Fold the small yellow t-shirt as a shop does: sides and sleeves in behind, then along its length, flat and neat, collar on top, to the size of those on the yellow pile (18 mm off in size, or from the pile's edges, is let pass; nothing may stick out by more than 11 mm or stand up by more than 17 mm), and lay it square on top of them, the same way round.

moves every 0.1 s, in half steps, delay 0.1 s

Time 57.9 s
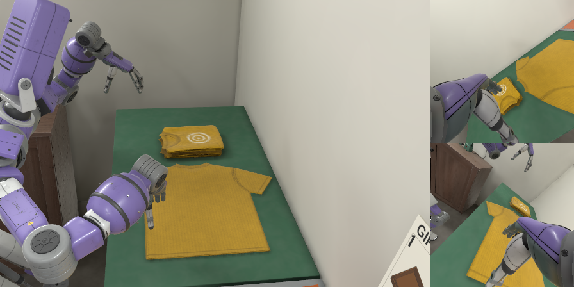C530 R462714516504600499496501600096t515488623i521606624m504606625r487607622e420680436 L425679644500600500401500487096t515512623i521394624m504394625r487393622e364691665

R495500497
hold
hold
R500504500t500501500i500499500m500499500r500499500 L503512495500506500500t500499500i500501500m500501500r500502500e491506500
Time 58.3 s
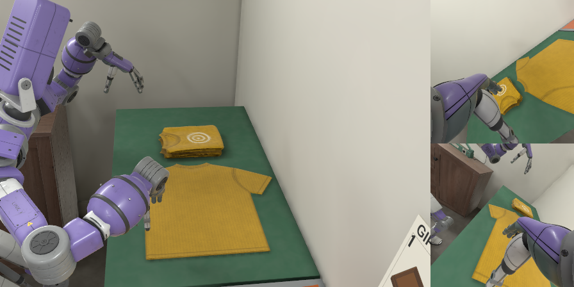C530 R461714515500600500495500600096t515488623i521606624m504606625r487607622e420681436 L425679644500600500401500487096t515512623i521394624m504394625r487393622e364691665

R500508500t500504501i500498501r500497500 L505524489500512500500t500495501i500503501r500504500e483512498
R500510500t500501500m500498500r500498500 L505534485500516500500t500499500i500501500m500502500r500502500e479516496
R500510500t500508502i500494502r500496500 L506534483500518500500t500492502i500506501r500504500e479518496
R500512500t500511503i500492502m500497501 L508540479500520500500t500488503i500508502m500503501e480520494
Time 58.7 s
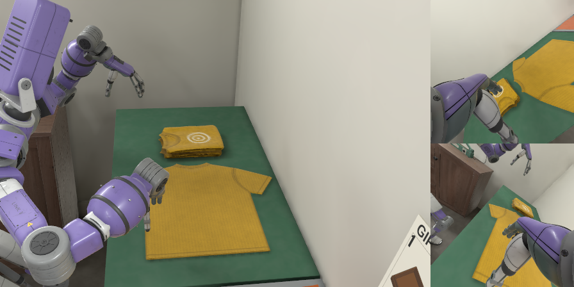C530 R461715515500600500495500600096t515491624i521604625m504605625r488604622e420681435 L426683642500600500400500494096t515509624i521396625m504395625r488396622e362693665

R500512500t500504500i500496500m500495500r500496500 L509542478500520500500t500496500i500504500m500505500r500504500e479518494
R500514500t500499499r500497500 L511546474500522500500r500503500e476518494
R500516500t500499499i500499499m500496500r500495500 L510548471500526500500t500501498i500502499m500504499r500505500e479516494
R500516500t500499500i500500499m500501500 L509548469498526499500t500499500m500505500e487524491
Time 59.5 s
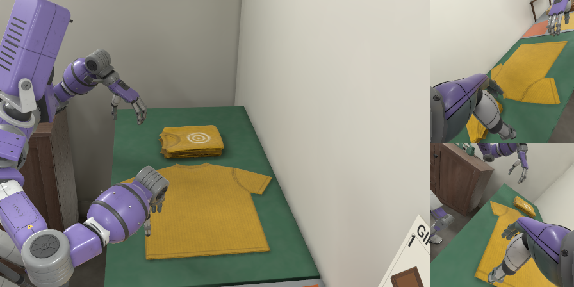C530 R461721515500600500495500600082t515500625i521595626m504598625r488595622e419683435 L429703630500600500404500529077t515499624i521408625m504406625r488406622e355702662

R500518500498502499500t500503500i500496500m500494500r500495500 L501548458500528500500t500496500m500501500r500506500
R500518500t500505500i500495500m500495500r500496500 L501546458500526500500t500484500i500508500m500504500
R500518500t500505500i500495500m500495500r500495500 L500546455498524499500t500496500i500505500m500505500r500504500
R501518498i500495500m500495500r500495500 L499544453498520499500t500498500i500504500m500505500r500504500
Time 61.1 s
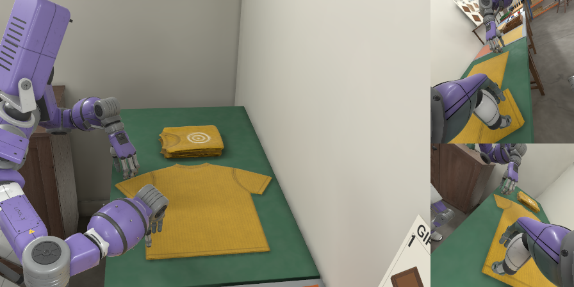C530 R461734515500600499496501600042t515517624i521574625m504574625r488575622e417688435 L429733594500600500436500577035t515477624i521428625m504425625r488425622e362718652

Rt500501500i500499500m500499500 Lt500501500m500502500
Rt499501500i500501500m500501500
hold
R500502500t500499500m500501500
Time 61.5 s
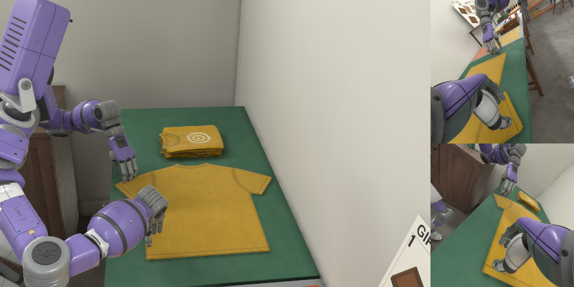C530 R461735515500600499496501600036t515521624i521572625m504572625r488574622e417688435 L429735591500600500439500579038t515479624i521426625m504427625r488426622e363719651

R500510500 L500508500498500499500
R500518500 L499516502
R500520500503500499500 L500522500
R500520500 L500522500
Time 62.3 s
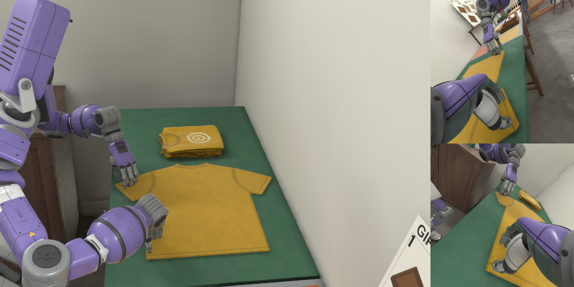C530 R461741515500600501496499600038t515520624i521573625m504574625r488574622e416690435 L429741591500600499439501579038t515479624i521426625m504427625r488426622e359720650

R500516500 L500516500
R500510500 L500510500
R500506500 L500506500
R500506500 L500506500
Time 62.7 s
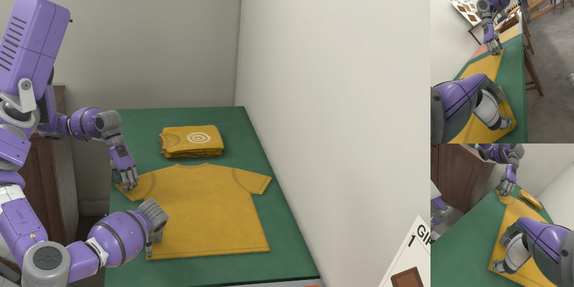C530 R461744515500600502496498600038t515520624i521573625m504574625r488574622e416692436 L429744591501600499439501579038t515479624i521426625m504427625r488426622e357721649

R500506500 L500506500e496506494
R500506500 L500506500
R500504500
hold
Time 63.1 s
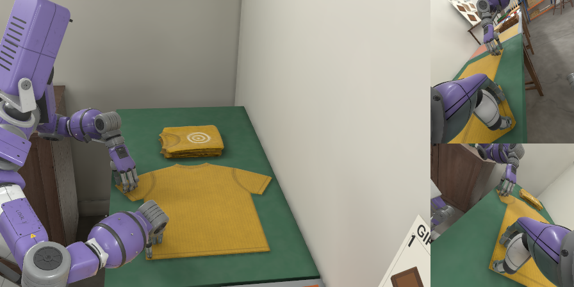C530 R461746515500600501496499600038t515520624i521573625m504573625r488574622e416692436 L429746591501600499439501579038t515479624i521427625m504427625r488426622e356722648

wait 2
R500504500t500503500i500499500r500496500 L501502498t500498500i500501500r500504500
R499504502t501511498i500494499m500497499r500494500 Lt501490498i500505499m500503499r500506500
R500504504t502523494i500488497m500494498 L504504497t502479495i500511498m500506498
R500504504t503532489i500482495m500490497r500497500 L504504497t503471490i500516496m500509497r500503500
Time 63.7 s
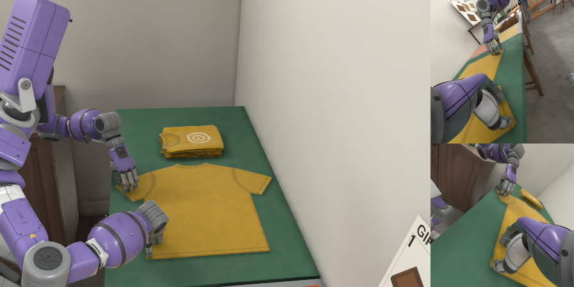C530 R461746515500600501496499600034t515523624i521572625m504573625r488571622e416692436 L429746591501600499439501579034t515477624i521428625m504428625r488429622e357722648

R500502504t502526490i500485496m500490498r500497500 L504502497t502474490i500515496m500509498r500503500
Rt501514495i499490498m500492499r500496500 L502500496t501485494i499511497m500507499r500504500
R500500504t501507498m500495500r500495500 L502500496t501492498i499509498m500505500r500505500
R500500504t500506499r500494500 L502500496t501494499m500504500r500505500
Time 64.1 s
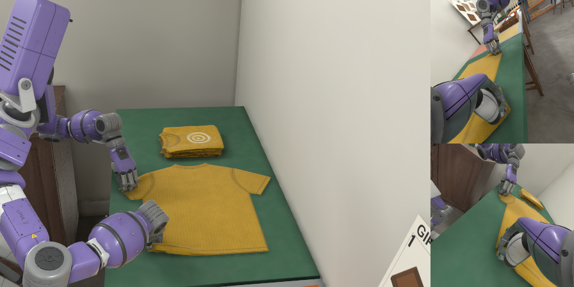C530 R461746516500600501496499600000t517546618i521560623m504562622r488566622e417693436 L429746590501600499438501579000t517453618i521439623m504438622r488434622e357723648

R500502504t500504499i500492498m500497500r500495500 L504500497t501495499i500509498r500505500
R500502504t500501501i500494499r500496500 L504500497t500497499i500508498m500503500r500504500
R500502504t500500501m500498501r500497500 L504500497t500498500i500507498r500503500
R500502504t501503499i500493498m500498500r500497500 L502502496t500495499i500508498m500503500r500502500
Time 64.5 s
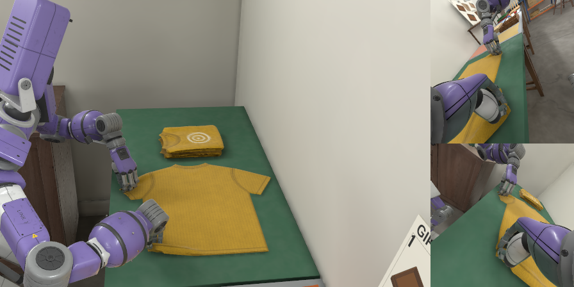C530 R461746517500600502496498600000t516545619i520559624m504559623r488560622e417693437 L430746589501600499439501579000t516454619i521439624m504440623r488440622e358723647

R500502504t501505499m500497500 L502502496i500509498r500502500
R500502504t501507498i500492498r500498500 L502500496t501490496i500510497m500504499r500502500
R500502504t502512495i500490497m500496499 L504502497t502487495i499512496m500505499r500502500
R500502504t502516493i500487495m500495498r500498500 L504502497t502483492i499514494m500506498
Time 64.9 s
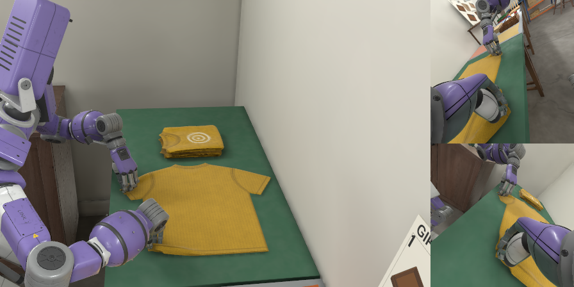C530 R461746518500600502496498600000t516544621i521558624m504558624r488557622e417693437 L430746589501600499439501579000t516455620i521441624m504442624r488443622e359723647

R500502504t503521489i499484493m500493497 L504502497t503480489i499517493m500507497r500502500
R498502504t503522489i499483493m500493497 L502502496t503478489i499518493
R499502502t503522488i499482493r500499500 Lm501507497
Rm501493497 L501502498i500519492r500501500
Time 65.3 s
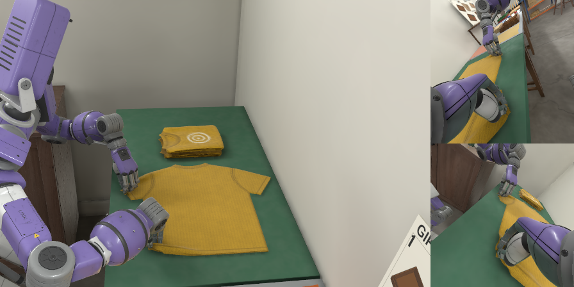C530 R461746519500600502496498600000t516545621i521558624m504556624r488555622e418693438 L431746588501600499439502579000t516454620i521441625m504444624r488444622e360724646

Rt503523488m501492497r500498500 Lt504478488i500520492m501508497r500502500
Ri496483493
Rr500498500 Lt503478488i498520492
Ri497482492m500491496 Lt504477488i500521492
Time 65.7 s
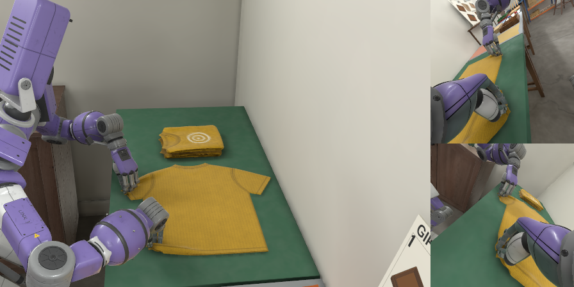C530 R461746519500600502496498600000t515546621i523556625m504556624r488553622e418693438 L431746588501600498439502579000t516454621i520440625m504445624r488447622e360724646

Rt505524488 Lm500508497
Rt504524487r500499500 Lr500501500
R500502500m501491496 Lt503476487i498521491
Rt504524487i492486493m502490496r500498500 Lm501508496r500502500
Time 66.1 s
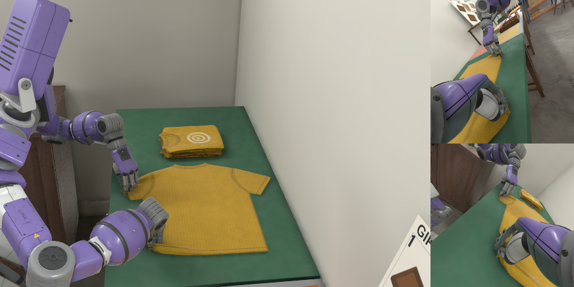C530 R461746519500600502496498600000t515547621i527552624m503556624r488552622e418693438 L431746588501600498439502579000t516454621i522441626m504446624r488447622e360724646

Lt504475487i500522491m501508496
Ri495484493
Ri501483492
L499504502500500500500m501509496
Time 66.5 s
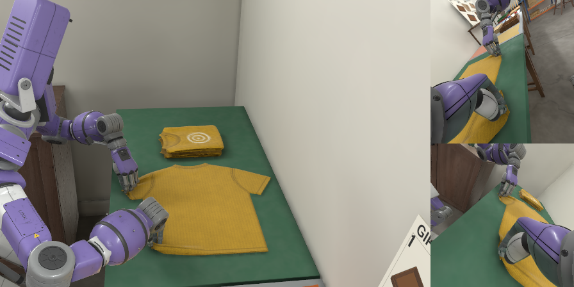C530 R461746519500600502496498600000t514548621i517554624m504556625r488550622e418693438 L431746588501600498439502579000t515454621i517440626m504446624r488449622e360724646

R500502500m501488495 L499500502t504475486i502523490
R500496500499500502500i494487494 L500490500501502503500
R502492501498500504500i494491496 L502482501r500501500
R503490499i496489494 L504478502500502504500
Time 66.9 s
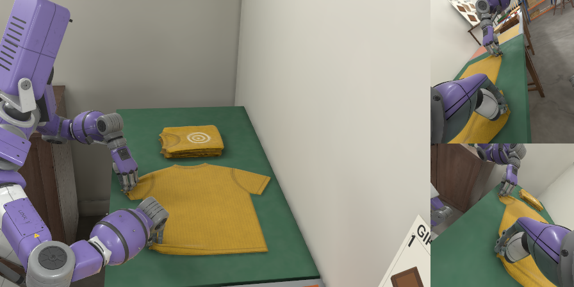C530 R461745519500600501496499600000t515551620i524548623m504557626r488550622e418693438 L431745588500600498439501579000t516454622i520441626m504446625r488449622e361724647

R503488499500500504500i499485492r500499500 L505474503500504504500
R504486500500500504500i498486493m501485493 L508472502500504504500t503474486
R506486501500500504500i497489495 L511470501500504504500
R506484501497500505500 L513470502499504506500
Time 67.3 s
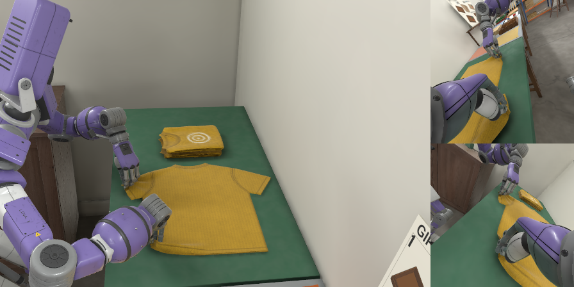C530 R461743519497600501496499600000t514551620i523547622m504559627r488550622e419693439 L432740588498600499441500580000t516454622i520441626m504446625r488450622e366722648

R507484499497500505500 L514468503499504506500i500524490
R509484500499500506500i497489494 L519468503499504506500
R511484501499500506500 L523466503499506506500
R513484502499500506500 L527466505499506506500
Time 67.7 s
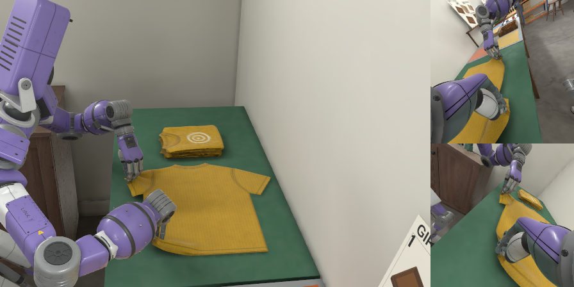C530 R462740519493600500496500600000t513551620i522547623m504559627r488549622e421692440 L435733589493600498443498582000t515453622i517440626m504446625r488450622e374720648

R515486501499500506500e515490510 L530468507497504505500
R515486501499500506500 L533470506497504505500
R518486500499500506500 L538470506499506506500
R519486503499500506500 L540472505499506506500
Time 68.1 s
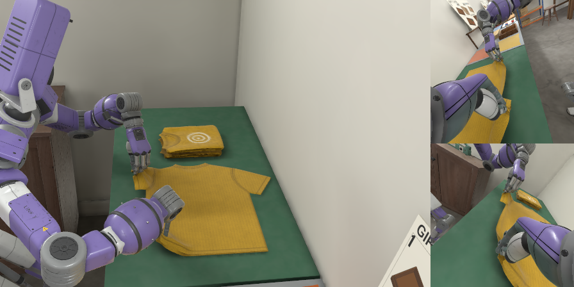C530 R465737519489599499496500600000t513551620i522547623m504559627r488549622e424690443 L440727590489599497446496584000t515454622i517440626m504446625r488450622e384717646

R521488502497500505500 L542476506499504506500
R521490502497500505500 L542478506499504506500
R520492501499500506500 L543482508499504506500e541470494
R520492501499500506500 L544484507499504506500e538466497
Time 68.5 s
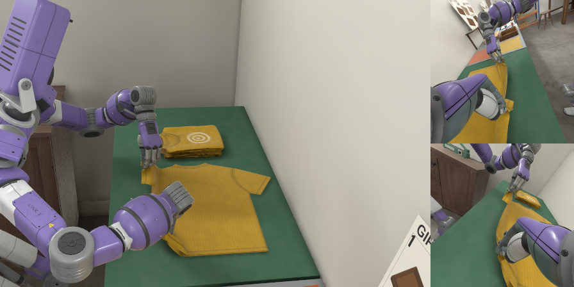C530 R469734519484599498496502600000t513551620i522547623m504559627r488549622e428690446 L449721591484599497450494586000t515454622i517440626m504446625r488450622e395713644

R521494502499500506500 L544488507500504504500e536472491
R519496503 L544490507498504504500
R519498503498500504500 L541492507498504504500
R520498501498500504500 L538494506498504504500
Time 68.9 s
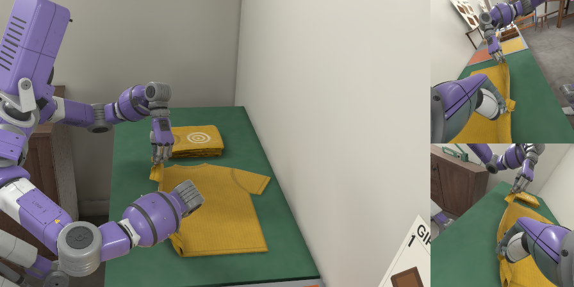C530 R473733520480598498496502600000t513551620i522547623m504559627r488549622e431689450 L459718592479598497453493588000t515454622i517440626m504446625r488450622e402707642

R517498502498500504500 L536498505500504504500e527472496
R515498501500500504500 L533498506500504504500e523470498
R513500500500500504500 L530498507e522478493
R513500500498500504500 L527500505499502502500e520486488
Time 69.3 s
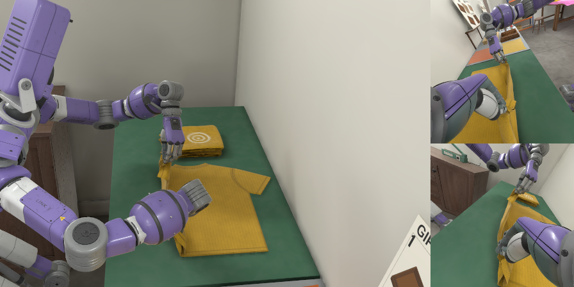C530 R477732520477597497495502600000t513551620i522547623m504559627r488549622e434689454 L466717594476597497456492589000t515454622i517440626m504446625r488450622e409702640

R508502502 L519502503
hold
R502500501
L500500500
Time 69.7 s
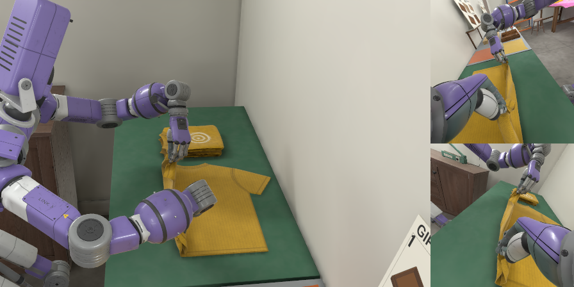C530 R479732520475597496495503600000t513551620i522547623m504559627r488549622e435689456 L470717594475597496457492590000t515454622i517440626m504446625r488450622e411700638

hold
hold
hold
hold
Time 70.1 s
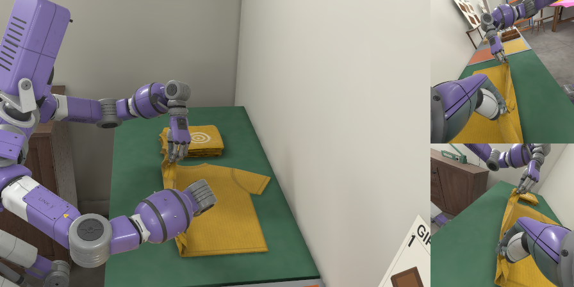C530 R479732520475597496495503600000t513551620i522547623m504559627r488549622e435689456 L470717594475597497457492590000t515454622i517440626m504446625r488450622e411700638

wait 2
R498500499 L498500499
R495500497 L496500500 B502500500
R492500498 L492500498 B504500500
R489500499 L489500499 B506500500
R487500498 L487500498499502502500 B507500500
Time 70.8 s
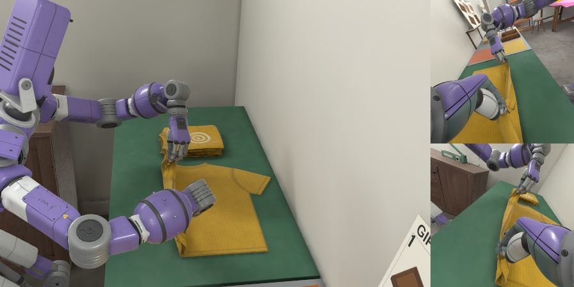C530 R478732520475597496495503600000t513551620i522547623m504559627r488549622e436689456 L470717594475597497457492590000t515454622i517440626m504446625r488450622e411701638

R484500496 L483500498 B508500500
R479500496 L481500497 B510500500
R477500497 L477500497 B511500500
R477502497 L477500497 B512500500
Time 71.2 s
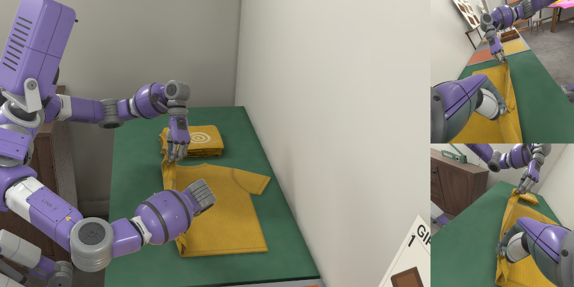C530 R478732520475597496495503600000t513551620i522547623m504559627r488549622e437689453 L470717594474597496458492590000t515454622i517440626m504446625r488450622e413702640

R472500497 L472500497 B514500500
R471500496 L471500496 B515500500
R469500495501500503500 L469500495 B516500500
R467500494 L469502495 B516500500
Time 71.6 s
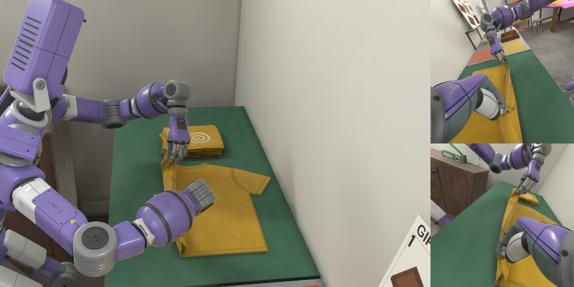C530 R478732520475597496495503600000t513551620i522547623m504559627r488549622e440690450 L470717594475597496458492590000t515454622i517440626m504446625r488450622e415704643

R467500494e482494477 L467500494 B516500500
R466500496e482492477 L466500496 B516500500
R466500496 L464500495 B517500500
R466502496 L466502496 B517500500
